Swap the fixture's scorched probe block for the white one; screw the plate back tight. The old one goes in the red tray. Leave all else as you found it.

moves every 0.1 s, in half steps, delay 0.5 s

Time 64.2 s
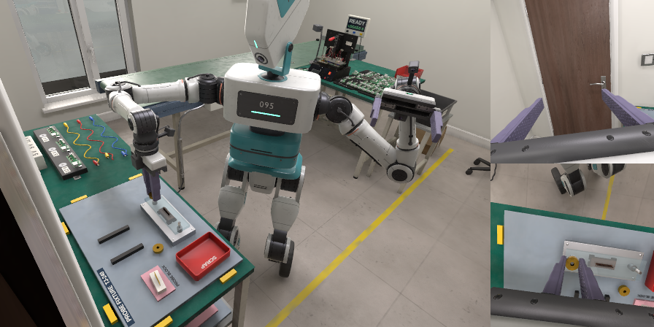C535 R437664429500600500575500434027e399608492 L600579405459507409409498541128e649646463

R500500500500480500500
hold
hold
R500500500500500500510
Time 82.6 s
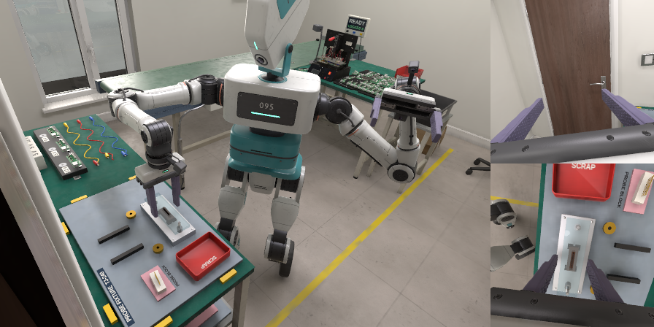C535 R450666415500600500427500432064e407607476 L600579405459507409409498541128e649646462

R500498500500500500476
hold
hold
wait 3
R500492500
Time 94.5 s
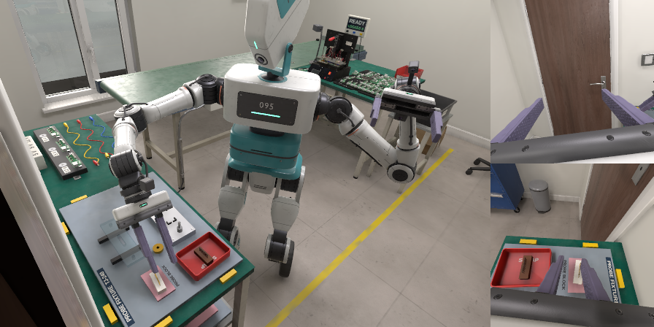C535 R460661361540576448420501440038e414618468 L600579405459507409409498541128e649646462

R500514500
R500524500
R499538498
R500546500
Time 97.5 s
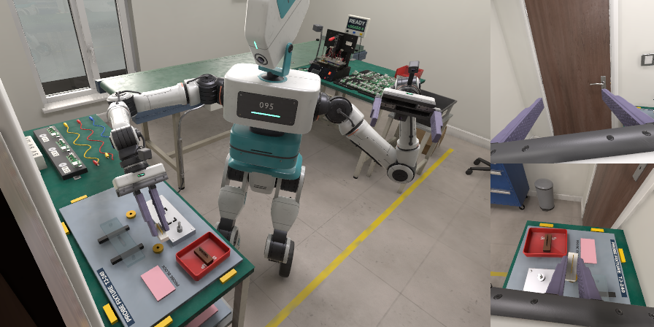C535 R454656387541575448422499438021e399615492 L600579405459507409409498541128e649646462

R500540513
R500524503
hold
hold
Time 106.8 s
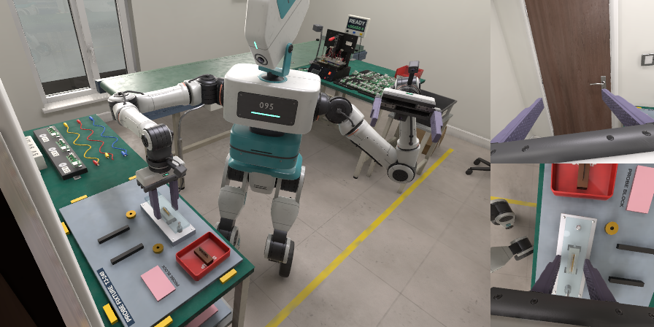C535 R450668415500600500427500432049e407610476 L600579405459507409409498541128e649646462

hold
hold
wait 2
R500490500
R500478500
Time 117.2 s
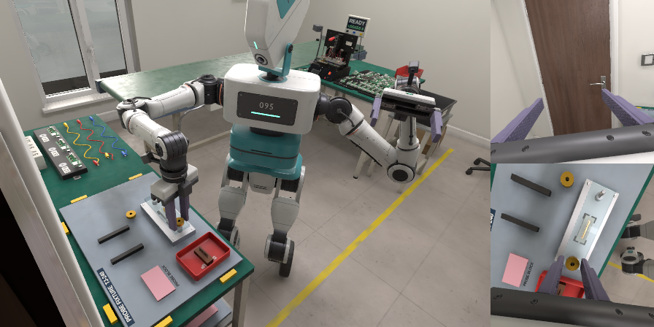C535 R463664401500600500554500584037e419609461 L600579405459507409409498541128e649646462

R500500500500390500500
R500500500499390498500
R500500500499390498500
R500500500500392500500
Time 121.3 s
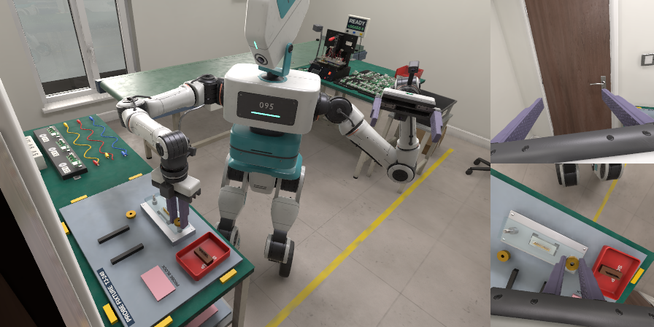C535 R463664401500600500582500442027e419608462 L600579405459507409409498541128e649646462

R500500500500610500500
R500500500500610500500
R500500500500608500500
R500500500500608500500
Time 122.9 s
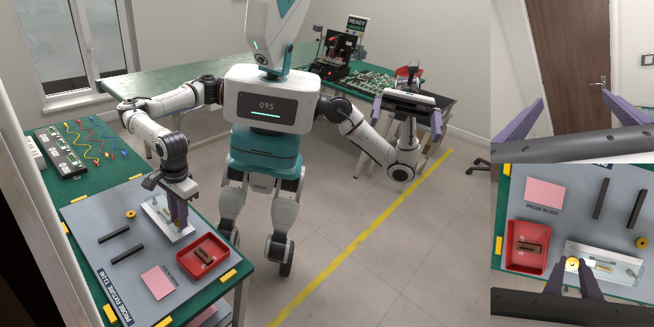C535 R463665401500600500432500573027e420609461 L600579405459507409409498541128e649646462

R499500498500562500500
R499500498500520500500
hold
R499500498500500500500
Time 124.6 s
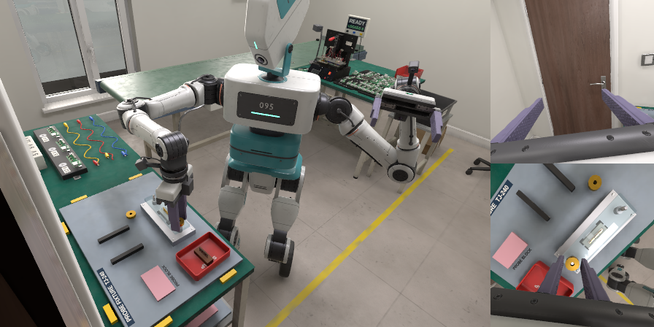C535 R463665401500600500513500599037e420609461 L600579405459507409409498541128e649646462

R500500500499390498500
R500500500500392500500
R500500500500392500500
R500500500500390500500
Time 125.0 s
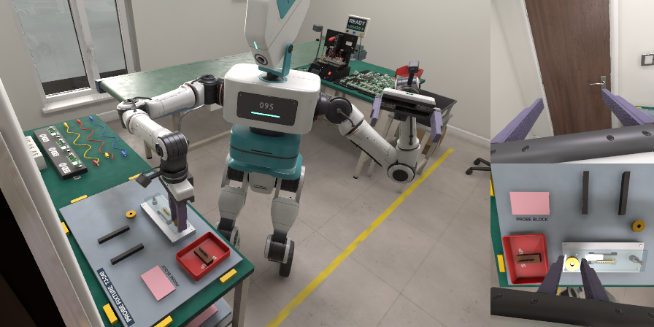C535 R463665401500600500435500576037e420609461 L600579405459507409409498541128e649646462

R500500500500390500500
R500500500500392500500
R500500500500392500500e497492502
R500500500500390500500
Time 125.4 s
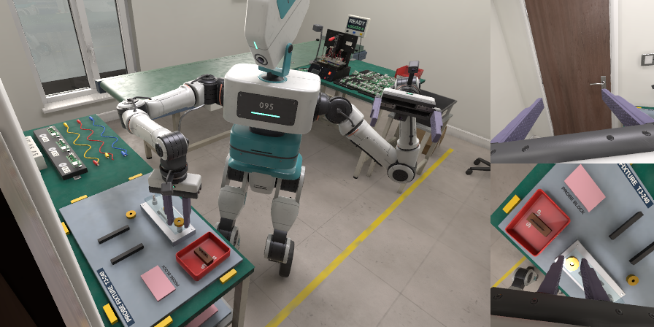C535 R463665401500600500400500503037e419609461 L600579405459507409409498541128e649646462

R500500500500390500500
R500500500500392500500
R500500500500392500500
R500500500500390500500
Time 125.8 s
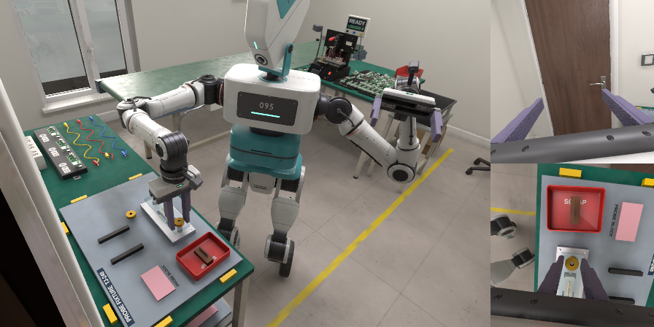C535 R463665401500600500431500428037e420609461 L600579405459507409409498541128e649646462

R500500500500390500500
R500500500500392500500
R500500500500392500500
R500500500500390500500
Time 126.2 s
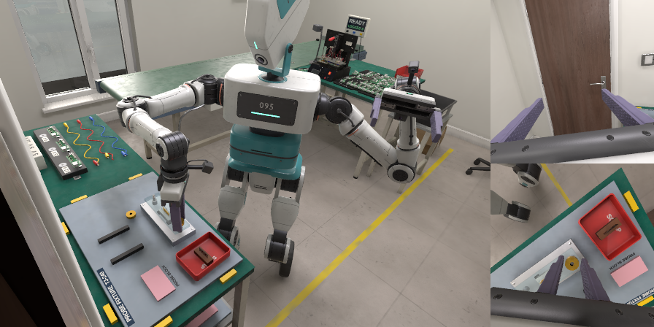C535 R463665401500600500508500400037e419608461 L600579405459507409409498541128e649646462

R500500500500390500500
R500500500500398500500
R500500500500438500500
R500500500500480500500
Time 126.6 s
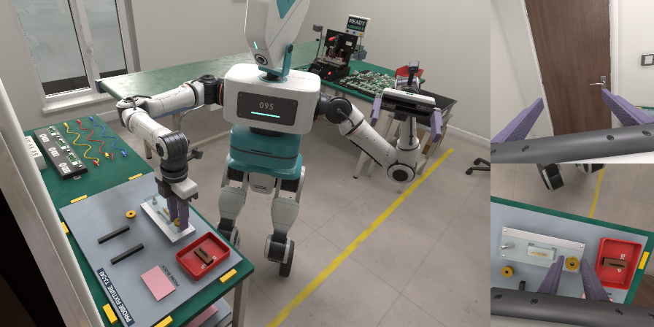C535 R463665401500600500579500439037e419608462 L600579405459507409409498541128e649646462

hold
hold
R500500500501500502483
hold
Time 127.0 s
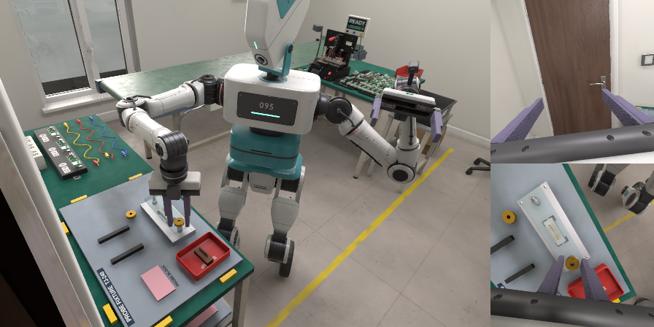C535 R463665401500600500599500511037e419608462 L600579405459507409409498541128e649646462

R500500500500500500500
hold
hold
hold
R500500500500526500500
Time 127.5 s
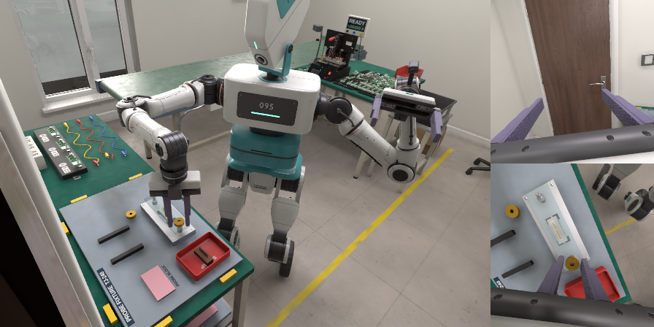C535 R463665401500600500599500515037e419608462 L600579405459507409409498541128e649646462

R500500500500570500500
R500500500500598500490
R500500500500608500500
R500500500500610500500
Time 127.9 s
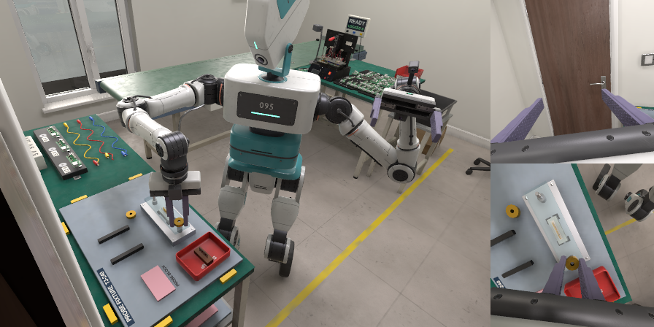C535 R463665401500600500599500515027e419608462 L600579405459507409409498541128e649646462

R500500500500608500500e498496501
R500500500500608500500
R500500500500610500500
R500500500500610500500
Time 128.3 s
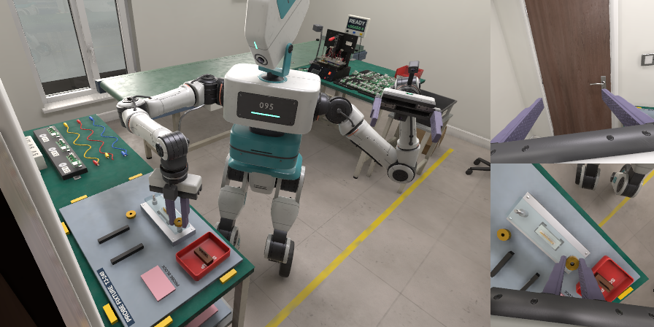C535 R463665401500600500595500470027e419608461 L600579405459507409409498541128e649646462

R500500500500610500500
R500500500500610500500
R500500500500608500500
R500500500500608500500
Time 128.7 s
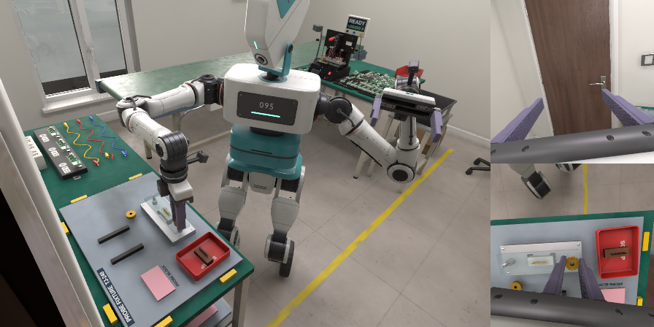C535 R463665401500600500542500409027e419608462 L600579405459507409409498541128e649646462

R500500500500610500500
R499500498500610500500
R499500498500610500500
R499500498500610500500
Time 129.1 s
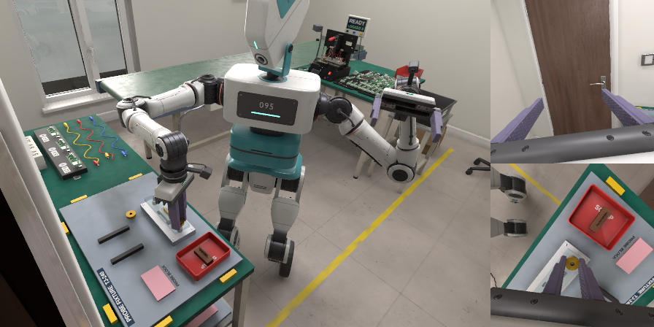C535 R463665401500600500460500408027e419608462 L600579405459507409409498541128e649646462

R499500498500610500500e498494501
R499500498500610500500
R499500498500608500500
R499500498500608500500
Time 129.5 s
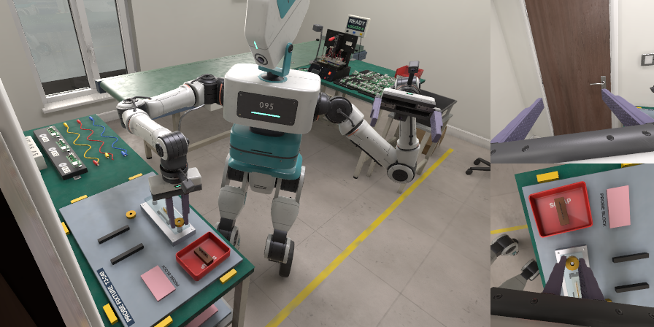C535 R463665401500600500405500468027e419609462 L600579405459507409409498541128e649646462

R499500498500610500500
R499500498500610500500
R499500498500610500500
R499500498500610500500
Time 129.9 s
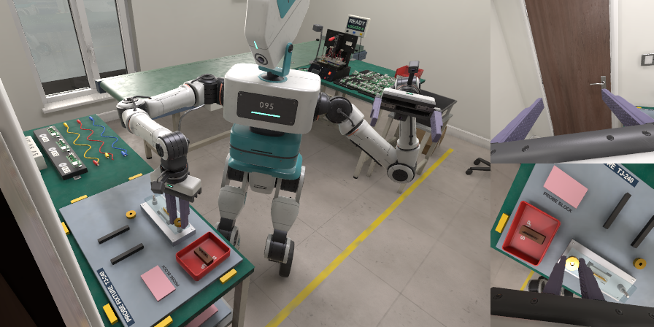C535 R463665401500600500413500549027e419608462 L600579405459507409409498541128e649646462

R499500498500610500500
R499500498500584500500
R499500498500540500500
hold
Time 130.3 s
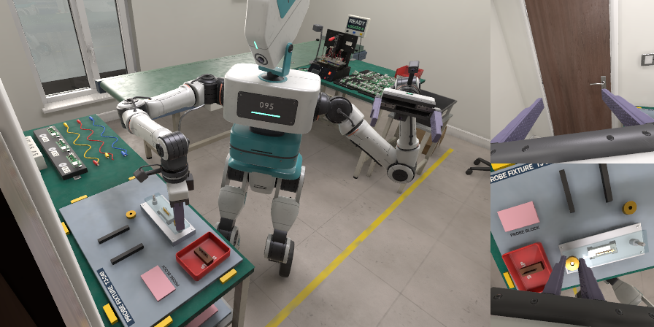C535 R463665401500600500478500598027e419609462 L600579405459507409409498541128e649646462

hold
R500500500500500500510
hold
hold
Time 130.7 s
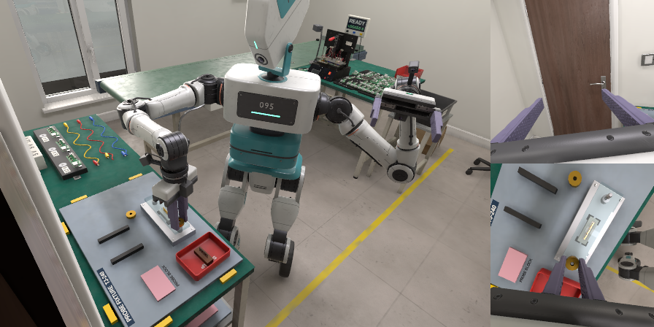C535 R463665401500600500551500586027e420610461 L600579405459507409409498541128e649646462

hold
R500500500500490500500
R500500500500452500500
R500500500500412500500
R500500500500394500500
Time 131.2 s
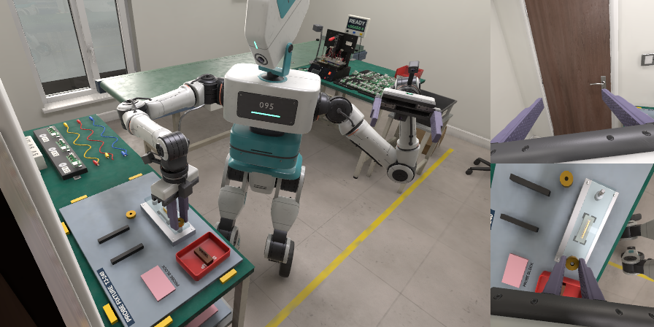C535 R463665401500600500556500583027e420610461 L600579405459507409409498541128e649646462

R500500500500392500500
R500500500500392500500
R500500500500390500500
R500500500500390500500
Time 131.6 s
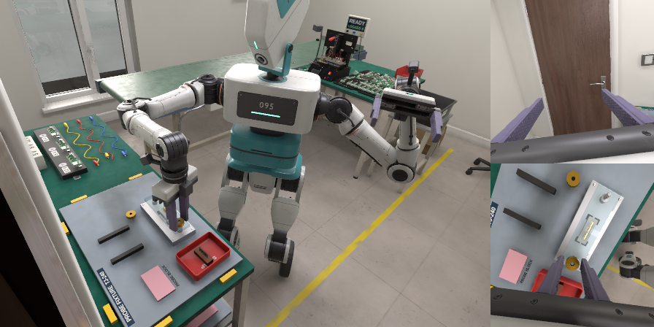C535 R463665401500600500541500591037e420610461 L600579405459507409409498541128e649646462

R500500500500392500500
R500500500500392500500
R500500500500390500500
R500500500500390500500
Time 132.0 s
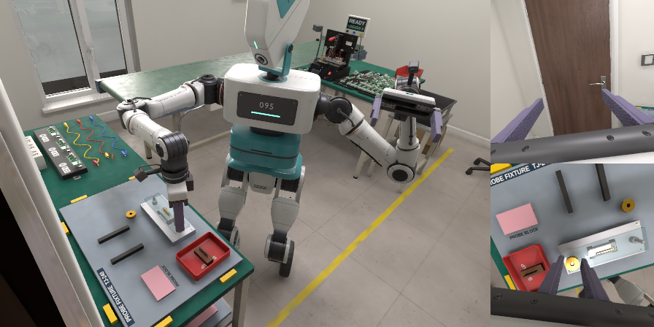C535 R463665401500600500462500592037e420609461 L600579405459507409409498541128e649646462

R500500500500390500500
R500500500500392500500
R500500500500392500500
R500500500500390500500
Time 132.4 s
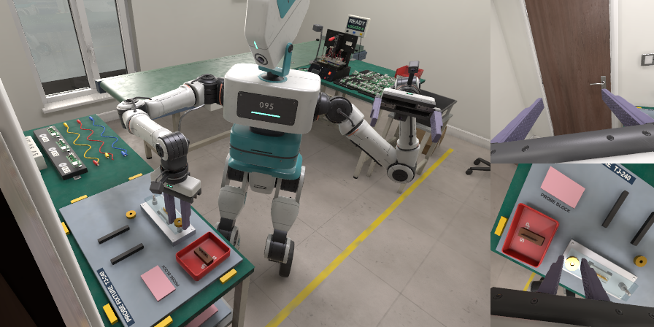C535 R463665401500600500406500534037e420609461 L600579405459507409409498541128e649646462

R500500500500390500500
R500500500500392500500
R500500500500392500500
R500500500500390500500
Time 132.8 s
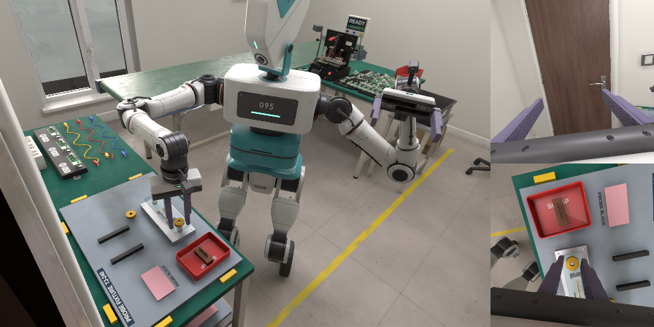C535 R463665401500600500412500452037e420609461 L600579405459507409409498541128e649646462

R500500500500390500500e499490498
R497500500500392500500
R500500500500392500500
R500500500500390500500
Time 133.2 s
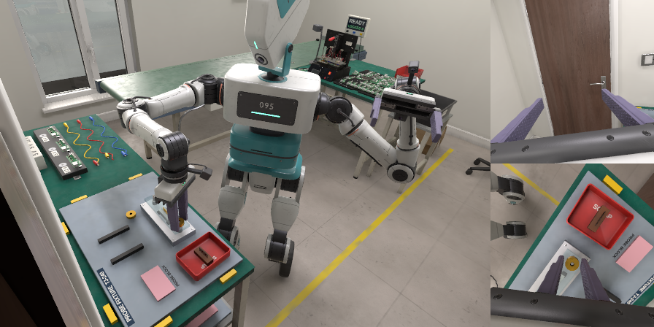C535 R463665401500600500477500403037e419609462 L600579405459507409409498541128e649646462

R500500500500390500500
R500500500501392502500
R500500500501400502500
R500500500500436500500
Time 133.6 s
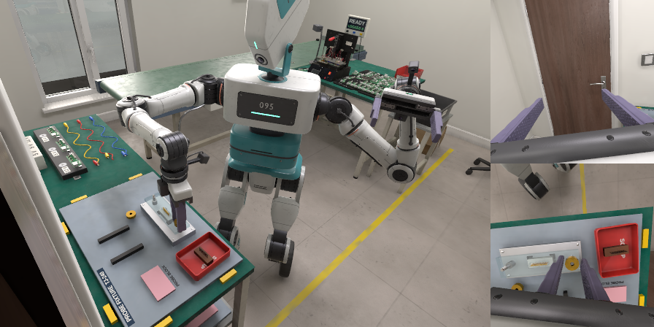C535 R463665401500600500557500418037e419607462 L600579405459507409409498541128e649646462

hold
hold
hold
R500500500500500500483
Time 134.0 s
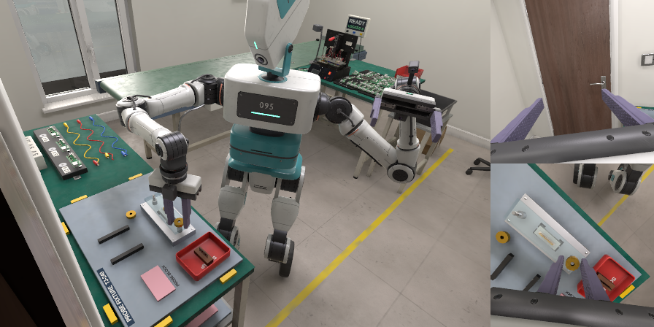C535 R463665401500600500599500487037e419607462 L600579405459507409409498541128e649646462

hold
hold
hold
hold
hold
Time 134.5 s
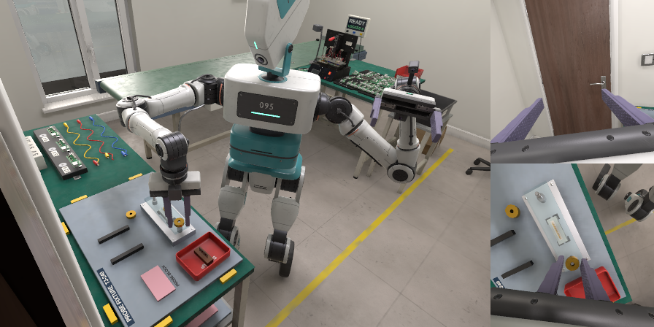C535 R463665401500600500599500515037e419607462 L600579405459507409409498541128e649646462

R499500498500526500500
R499500498500570500490
R499500498500600500500
R499500498500608500500
R499500498500610500500
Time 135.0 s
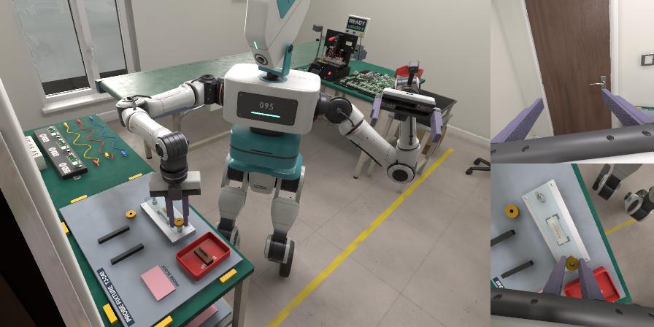C535 R463665401500600500599500515027e419607462 L600579405459507409409498541128e649646462

R499500498500610500500
R499500498500610500500
R499500498500610500500
R499500498500612500500
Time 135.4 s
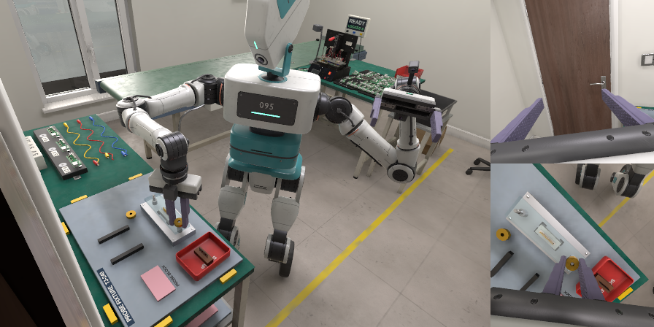C535 R463665401500600500596500470027e419608462 L600579405459507409409498541128e649646462

R499500498500612500500
R499500498500610500500e498494501
R499500498500610500500
R500500500500610500500
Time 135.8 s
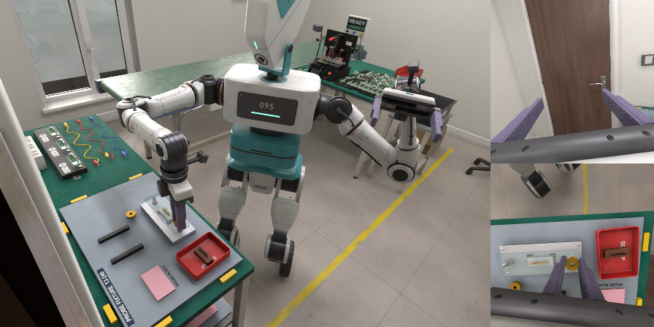C535 R463665401500600500542500409027e419608462 L600579405459507409409498541128e649646462

R500500500500610500500
R500500500500610500500
R500500500500610500500
R500500500500610500500
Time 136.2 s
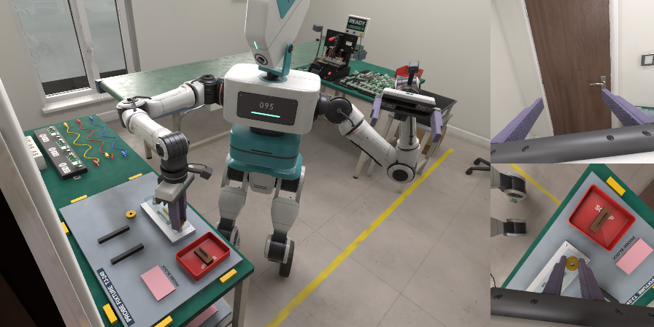C535 R463665401500600500461500408027e419608462 L600579405459507409409498541128e649646462

R500500500500610500500
R500500500500608500500
R500500500500608500500
R500500500500610500500
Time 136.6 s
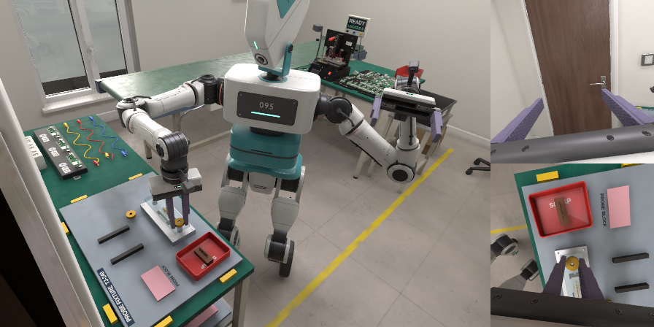C535 R463665401500600500405500468027e419608462 L600579405459507409409498541128e649646462

R500500500500610500500
R500500500500610500500
R500500500500608500500
R500500500500608500500
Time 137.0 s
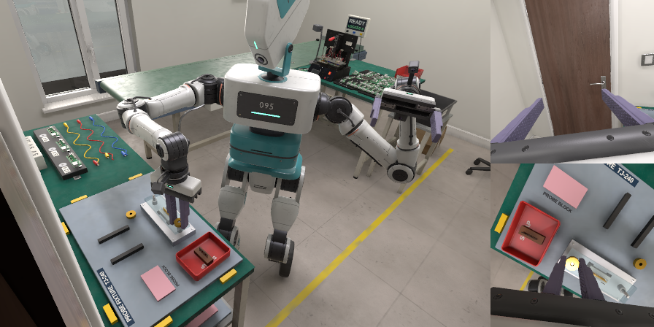C535 R463665401500600500413500549027e419609461 L600579405459507409409498541128e649646462

R500500500500610500500e498496501
R500500500500584500500
R500500500500540500500
hold
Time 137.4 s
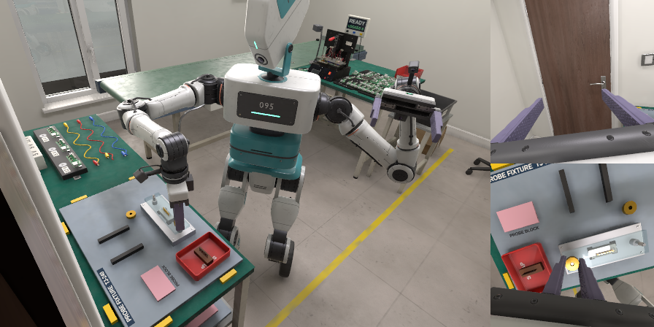C535 R463665401500600500478500598027e420610461 L600579405459507409409498541128e649646462

hold
R499500498500500500510
hold
hold
